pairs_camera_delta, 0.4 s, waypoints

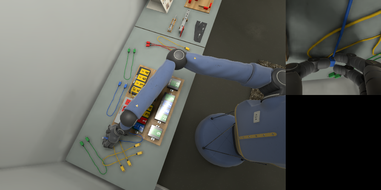R -241 291 1122, -53 43 73, -2 85 -52, 6, tips 0 -18 159, 15 11 160, -15 10 162. Base. Camera 2005, -5 -32 -95

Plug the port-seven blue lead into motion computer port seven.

position x=+0 y=-5 z=-13 rotation rx=+0.0 ry=-0.2 rz=+0.0 grip=-6 thumb thumb_x=+0 thumb_y=+14 thumb_z=-8 index index_x=+0 index_y=-13 index_z=-7 middle middle_x=+0 middle_y=-15 middle_z=-9 | base forward=+0 left=+0 turn_left=+0.0
